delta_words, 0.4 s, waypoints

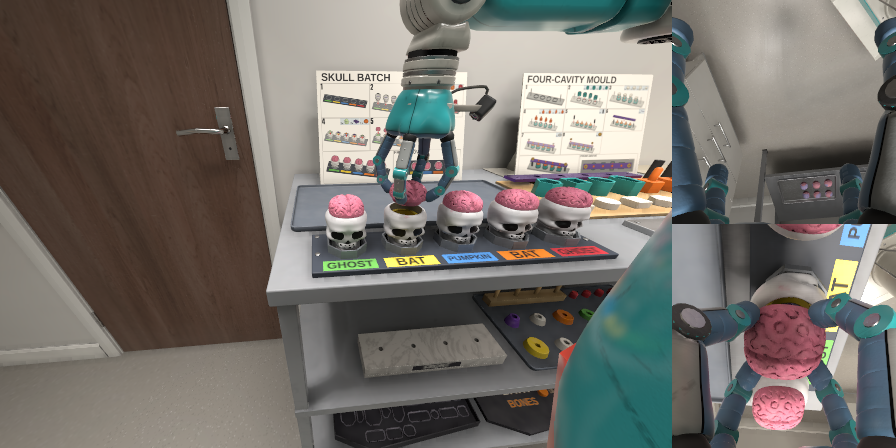R 108 113 315, 0 100 1, -55 1 -83, 46, tips 0 -29 123, 29 0 123, 0 30 123, -30 0 123. L -489 -51 -96, 0 100 0, 75 0 66, 126, tips 0 73 123, 73 0 123, 0 -73 123, -73 0 123. Base. Head -41 29. Camera 214, 0 48 88, 100 0 0

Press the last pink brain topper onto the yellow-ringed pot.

R left 2 down 4 near 4 tipaway 0 close 14t500514495i481500493m500480492r519500493 L right 0 tipaway 0 B500500500
